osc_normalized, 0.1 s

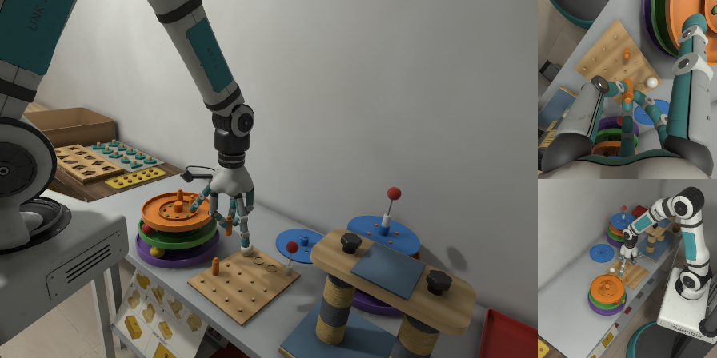R 429 -153 167, 0 -1 -100, 93 -37 0, 12, tips 0 -13 145, 100 -33 140, 8 12 145, -8 12 145, -91 -30 145. Base. Camera -172 -459 583, 86 31 -40, 37 -92 9

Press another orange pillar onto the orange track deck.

[0.021, 0.140, 0.028, -0.006, -0.015, -0.030, 1.00, 0.000, 0.000, 0.000, 0.000, 0.000, 0.000, 0.000, 0.000, 0.000, 0.000, 0.000, 0.000, 0.000, 0.000, 0.000, 0.000, 0.000, 0.000]
